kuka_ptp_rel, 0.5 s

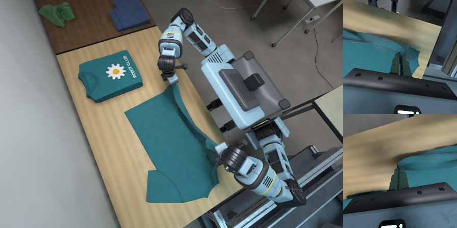R joints -8 130 64 108 131 -101 53, 423 -263 165, -25 0 -97, 0 100 0, 2. L joints 165 43 -95 98 134 -114 64, 422 223 250, -24 0 -97, -1 100 0, 5. Torso joints 247. Base. Camera 742 130 1005, -25 -24 -94, -88 45 12

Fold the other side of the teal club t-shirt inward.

R: PTP_REL {A1 1.64, A2 -4.68, A3 -1.05, A4 8.39, A5 -0.41, A6 1.94, A7 3.33}
R: GRIP(0.0)
L: PTP_REL {A1 -1.90, A2 4.38, A3 4.82, A4 9.40, A5 3.43, A6 0.55, A7 7.35}
L: GRIP(6.0)
